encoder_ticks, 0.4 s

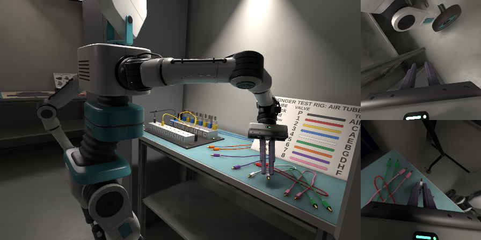R joints 101 56 -123 83 88 -99 -18, 396 -501 897, -40 -39 -83, -67 74 -2, 12. L joints -52 17 11 74 113 -27 -31, 64 372 513, 49 -19 -85, -77 36 -52, 30. Torso joints 376. Base. Camera -250 -860 1207, 58 78 -21, 81 -59 5
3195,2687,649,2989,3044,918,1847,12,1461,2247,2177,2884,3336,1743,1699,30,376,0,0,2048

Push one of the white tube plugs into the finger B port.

3282,2823,689,3078,3071,968,1884,0,1464,2245,2178,2879,3336,1742,1695,30,377,0,0,2048
